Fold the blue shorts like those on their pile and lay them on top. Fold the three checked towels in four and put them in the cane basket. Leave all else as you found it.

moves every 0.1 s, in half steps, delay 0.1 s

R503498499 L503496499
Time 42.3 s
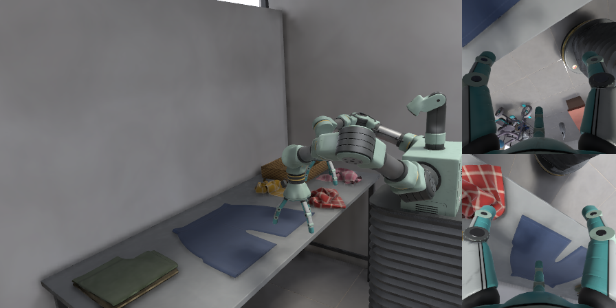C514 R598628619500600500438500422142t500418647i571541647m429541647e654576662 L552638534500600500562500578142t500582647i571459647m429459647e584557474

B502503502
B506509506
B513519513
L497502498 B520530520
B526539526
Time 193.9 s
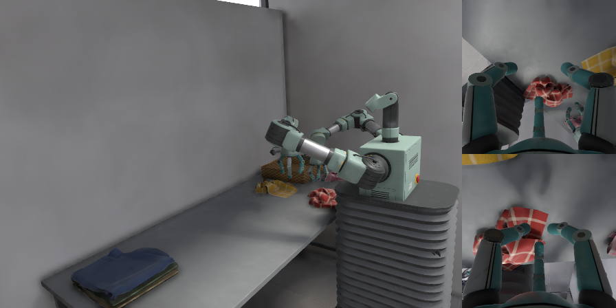C514 R613662708500600500597500525034t500475647i521513646m478513647e678583727 L566629650500600500429500570080t500548647i542476647m458476647e546566582

R499542490
R500536488
R503532488
R505522489
R504516490
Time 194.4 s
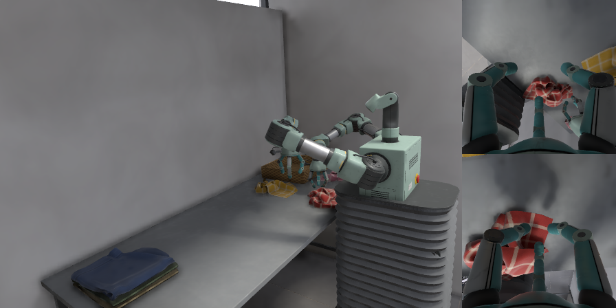C514 R613670706500600500597500525034t500475647i522513646m478513647e676587728 L566629650500600500429500570080t500548647i542476647m458476647e546566582

hold
hold
hold
hold
R501502498
R501508498
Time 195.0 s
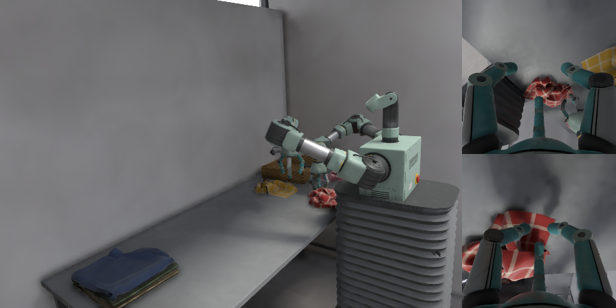C514 R613672705500600500597500525034t500475647i522513646m478513647e676588728 L566629650500600500429500570080t500548647i542476647m458476647e546566582

R501516498
R501518498
R501520498
R501520498
R501518498
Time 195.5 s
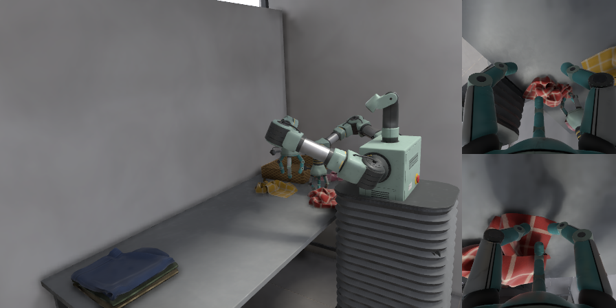C514 R613676706500600500597500525034t500475647i522513646m478513647e675591728 L566629650500600500429500570080t500548647i542476647m458476647e546566582

R502514497
R502510497
R502506497
R501506498
hold
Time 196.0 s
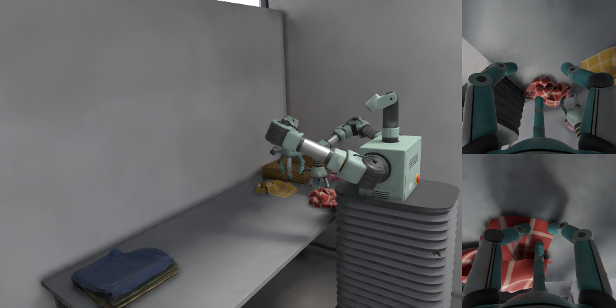C514 R613677705500600500597500525033t500476646i521513646m479513646e675592728 L566629650500600500429500570080t500548647i542476647m458476647e546566582

R501504498t500499500
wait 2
R501502498i501500501
Rm499500501
Rt500498501
hold
Rm498500501
Rt500503500i497498500m503498500
Rt500505500i496497500m504497500
Rt500505500i496497500m504497500
Rt500505500i496498500m504497500
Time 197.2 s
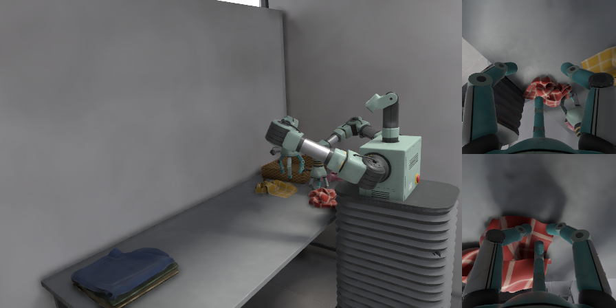C514 R613677705500600500597500525025t500479646i518510646m482510646e675592728 L566629650500600500429500570080t500548647i542476647m458476647e546566582

R504502498t500505500i496498500m504498500
Rt500505500i496498500m504498500
Rt500504500i496498500m504498500
Rt500504500i496498500m504498500
R501504498t500504500i496498500m504498500
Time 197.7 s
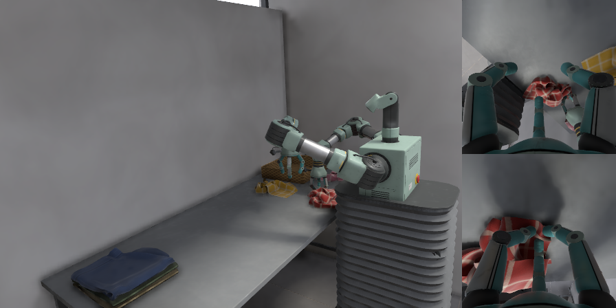C514 R613677705500600500597500525012t500487646i512507646m487507646e675592728 L566629650500600500429500570080t500548647i542476647m458476647e546566582

Rt500504500i496498500m504498500
Rt500504500i496498500m504498500
R503502499t500504500i496498500m504498500
Rt500505500i499500500m501500500
Rt500508496i490494495m510494495
Rt500521487i475485481m526485481
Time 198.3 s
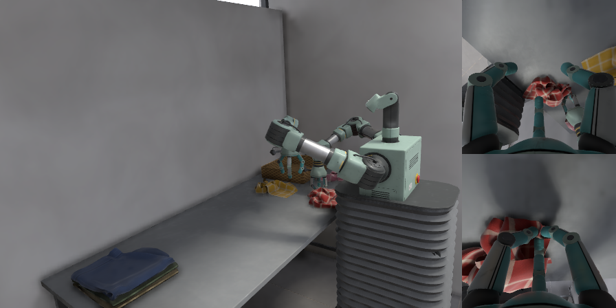C514 R613677705500600500597500525007t500490648i510506647m489506648e675592728 L566629650500600500429500570080t500548647i542476647m458476647e546566582

Rt500531477i463478465m537478465
Rt500533474i461478461m539477460
Ri462478463m538477461
Rt500532475
R504504498m537477462
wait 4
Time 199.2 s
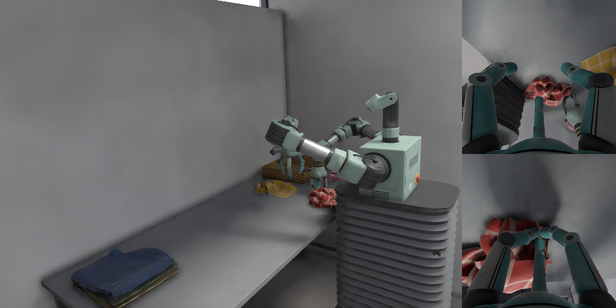C514 R613677705499600500597500525003t500491646i509505645m492506646e675592728 L566629650500600500429500570080t500548647i542476647m458476647e546566582

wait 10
R504496498 L500498496t500492500i493504500m507504500
R502488497 L498498492503500499500t500488500i489506500m510506500
R502478497501502498500 L497498486506502499500t500488500i489506500m510506500
R500466496 L496498481508502498500t500496499i494503499m506503499
R500454493 L494498475508502498500t500484495i481511493m520511493
R498444492500502500500 L492498471509502496500t500496499i495503498m505503498
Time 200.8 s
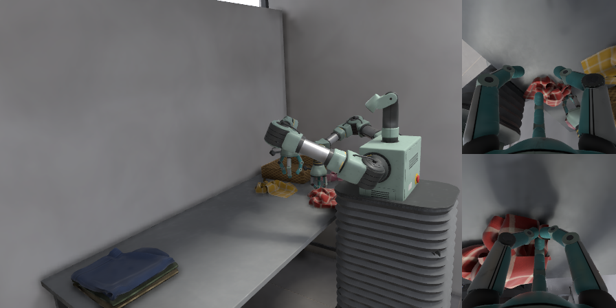C514 R614673705500600501597500524003t500491646i509505645m492506646e675589728 L565629648501600504430498571048t500533645i527484645m473484645e544567578

R498436492500504500500 L491496469511504497500t500486496i483510493m516510494
R496428491 L491498466512504496500t500505502i507496503m493496503
R496420488498504499500 L490498463515506495500t500506503
R495414485498504499500 L488498459515506495500t500508503m490494504
R493410484 L489498458515506495500
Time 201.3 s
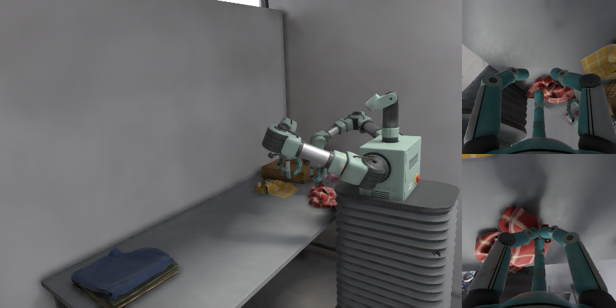C514 R613659703500600500598500522003t500491646i509505645m492506646e677582726 L563629642504599512432494573047t500532646i527484646m473484646e541570567

R493408484500504500500 L489498458517506496500
R492408483501506503500 L490498459518506494500
R493406481500508504500 L492498457519506496500
R489404479500510507500 L492498457519506496500
R489402476500512507500 L493498455521506497500
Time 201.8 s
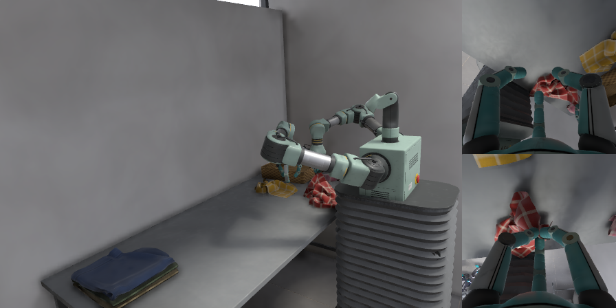C514 R611641700498600500598502518003t500491646i509505645m492506646e678572723 L561629634507597524435487574050t500533647i528484646m472484647e538576552

R486402473499512509500 L493498455522506495500
R485402472499512509500 L494498456522506495500
R483402471499512509500e498448473 L494498456522508495500
R481400469501512510500 L494500456521508497500
R482402468499510509500 L496498457521508497500
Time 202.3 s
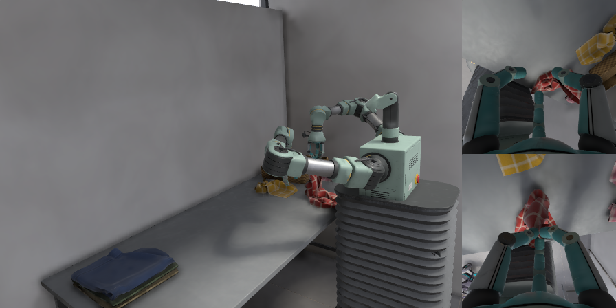C514 R607622695492600500599508509003t500491646i509504645m493506646e678562718 L559629625512592538438477575050t500533647i528484646m472484647e538583535

R481402467499510509500 L498498458521506497500
R481404467499510509500 L499500460521506497500
R481404469499512509500 L497500463522506495500
R481406469500512512500 L498500466522508495500
R482408472500512512500 L499500468522508495500
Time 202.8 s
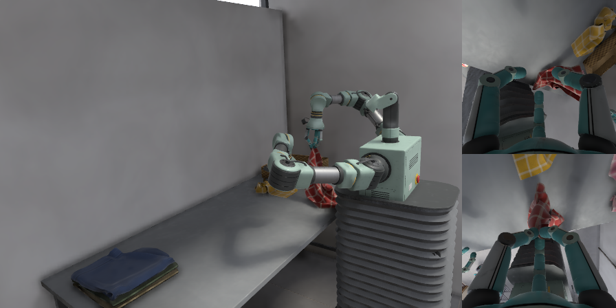C514 R603603689486599501599514502003t500491646i509504645m493506646e677552712 L558629618516585551440468573050t500533647i528484646m472484647e542591519

R482412472499510513500 L499498471523508498500
R481412474499510516500 L498500473523506498500
R480416476498508518500 L500500474523506498500
R480416476498508518500 L500504474523506498500
R482418477498508518500 L501504475524506499500
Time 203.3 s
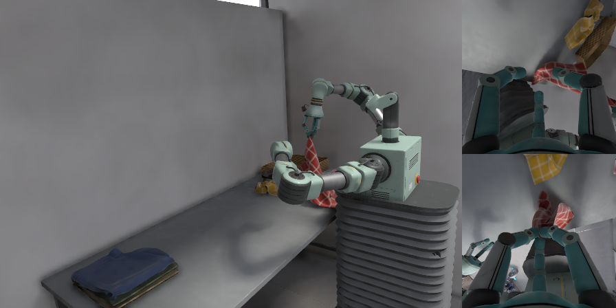C514 R598585683476597501597524495003t500491646i509504645m493506646e676546706 L558629613521575562443458570050t500533647i528484646m472484647e548598507

R480418476498508518500 L500504477524504499500
R481424478498508518500 L501504479523504498500
R479428480498508515500 L500504481520504498500
R482438484498508515500 L501506484519504500500
R483444485499508513500 L501504487516504501500
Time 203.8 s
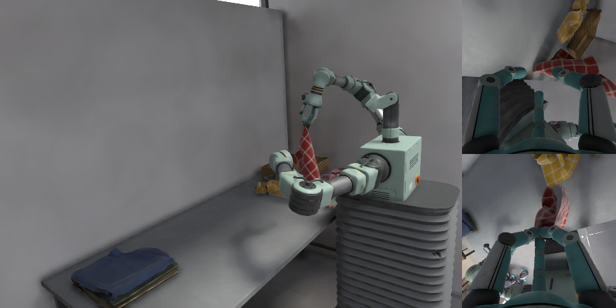C514 R593570679465594502593535489003t500491646i509504645m493506646e675540700 L557630609524565573445448565050t500533647i528484646m472484647e554603497

R487452487500506512500 L502504489514504500500
R490460489499504509500 L503502492513504499500
R494468491499504509500 L501502494510502499500
R494474494 L502502497507502500500
hold
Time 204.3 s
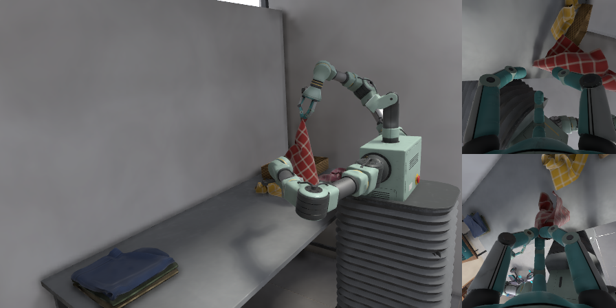C514 R590563677459591503590541486003t500491647i509504645m493506646e674538697 L557631607525558577446442561050t500533647i528484646m472484647e558605493

hold
L503496499
hold
hold
hold
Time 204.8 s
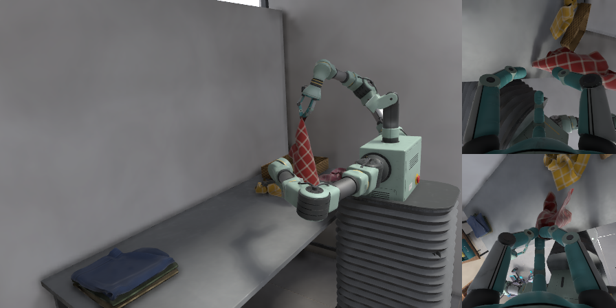C514 R589562676459591503590541486003t500491647i509504645m493506646e674537697 L557631607526558578446442561050t500533647i528484646m472484647e558605493

hold
R506498501 L503498502
R508498503 L505498503
hold
hold
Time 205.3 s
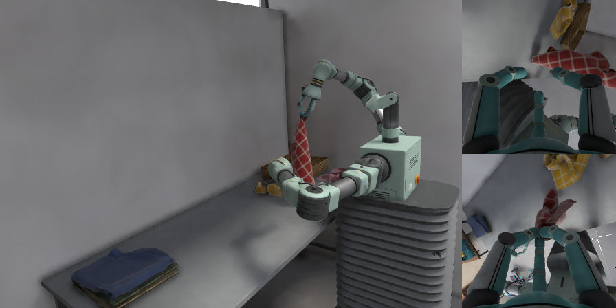C514 R590562677459591503590541486003t500491647i509504645m493506646e675537697 L557631607526558578446442561050t500533647i528484646m472484647e558605493

L504496500
hold
hold
hold
hold
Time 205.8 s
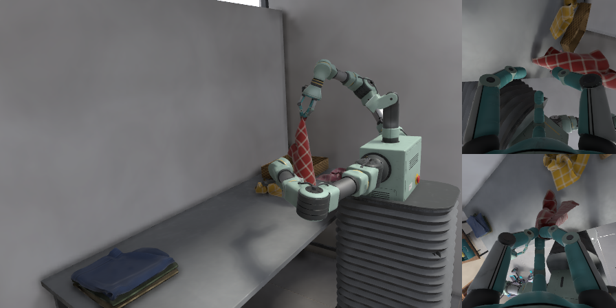C514 R590562677459591503590541486003t500491647i509504645m493506646e675537697 L558631607526558578446442561050t500533647i528484646m472484647e558605493

hold
hold
hold
hold
hold
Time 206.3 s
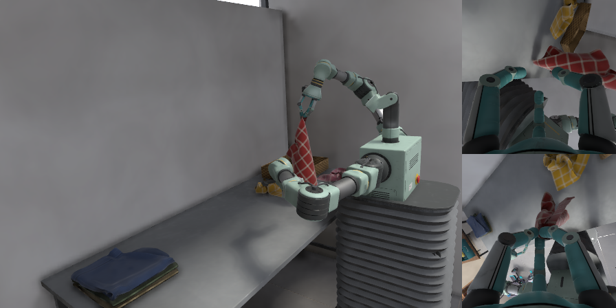C514 R590562677459591503590541486003t500491647i509504645m493506646e675537697 L558631607526558578446442561050t500533647i528484646m472484647e558605493

hold
hold
hold
hold
hold
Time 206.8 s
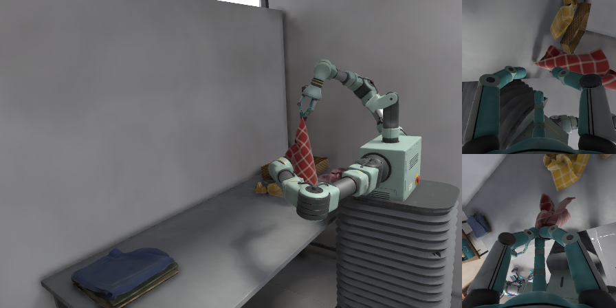C514 R590562677459591503590541486003t500491647i509504645m493506646e675537697 L558631607526558578446442561050t500533647i528484646m472484647e558605493

hold
hold
hold
hold
hold
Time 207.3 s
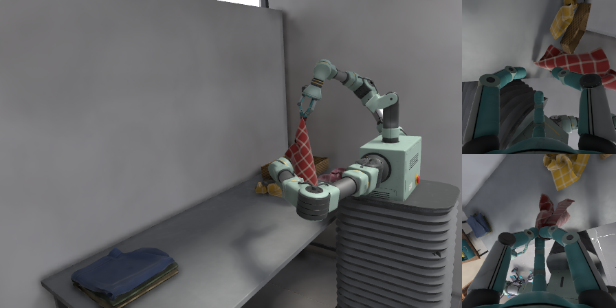C514 R590562677459591503590541486003t500491647i509504645m493506646e675537697 L558631607526558578446442561050t500533647i528484646m472484647e558605493

hold
hold
hold
hold
hold
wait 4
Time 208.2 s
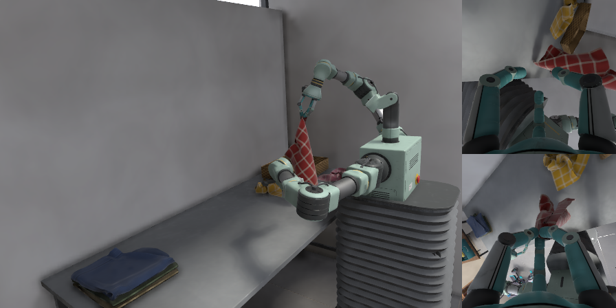C514 R590562677459591503590541486003t500491647i509504645m493506646e675537697 L558631607526558578446442561050t500533647i528484646m472484647e558605493

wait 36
R504494500502498501500
R504492500502494501500
R506486499504490500500
R507484497507484500500
R509480496509482501500
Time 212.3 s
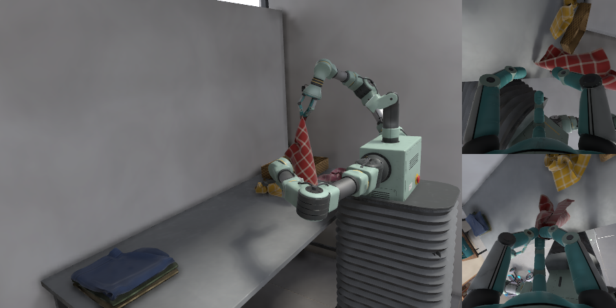C514 R590561677458591503590542491003t500491647i509504645m493506646e675537696 L558631607526558578446442561050t500533647i528484646m472484647e558605493

R509476496510478499500
R509472496512474500500
R509470496513470501500
R509468496516466501500
R511468497516464501500
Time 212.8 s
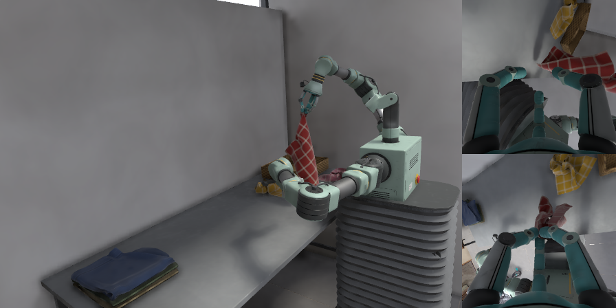C514 R591556676458591503590542511003t500491647i509504645m493506646e675535694 L558631607526558578446442561050t500533647i528484646m472484647e558605493

R511470497517462499500
R509474496517460499500
R509478496519460500500
R509480496519458500500
R508482498521458501500
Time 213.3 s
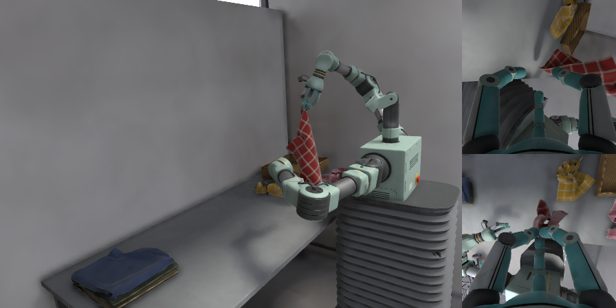C514 R592551675458591503584538540003t500491647i509504645m493506646e676533692 L558631607526558578446442561050t500533647i528484646m472484647e558605493

R507484497519456500500
R506486499520456498500
R507486497520456498500
R507488497522456499500
R507488497522456499500
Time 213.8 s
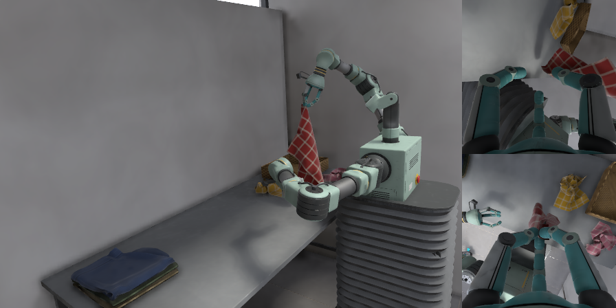C514 R593548675458591502567529568002t500491647i508505645m493505646e675532690 L558631607526558578446442561050t500533647i528484646m472484647e558605493

R508488498522456499500
R507488500520458498500
R506488499519458500500
R506488499519458500500
R506488499520456498500
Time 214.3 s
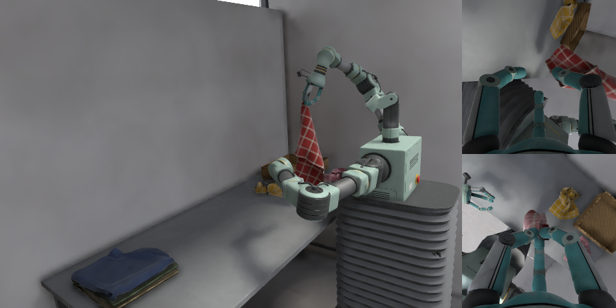C514 R593546674458591502544518588002t500491647i508505645m493505646e676531689 L558631607526558578446442561050t500533647i528484646m472484647e558605493

R506490499522456499500
R506490499522456499500
R506492499520456498500
R506492499520456498500
R506492499520456498500
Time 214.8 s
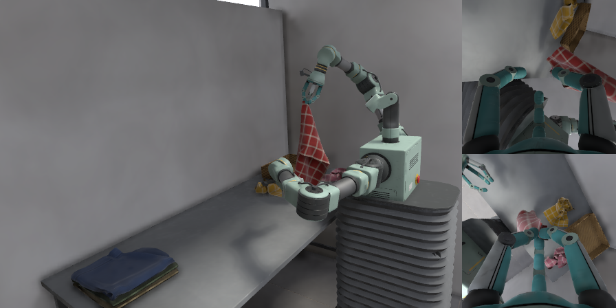C514 R594545674458591502514504599002t500491646i507505645m492505646e675531688 L558631607526558578446442561050t500533647i528484646m472484647e558605493

R506492499521456501500
R506492499521456501500
R507492500521456501500
R506494501520458498500
R504494500520460498500
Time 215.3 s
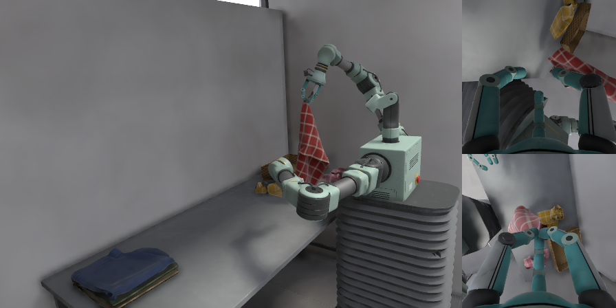C514 R594544674457590502484490598001t500491646i506505645m492505646e676530688 L558631607526558578446442561050t500533647i528484646m472484647e558605493

R503496499517462499500
R503496499517466499500
R504496500514470500500
R504496500512474500500
R504498500510478499500
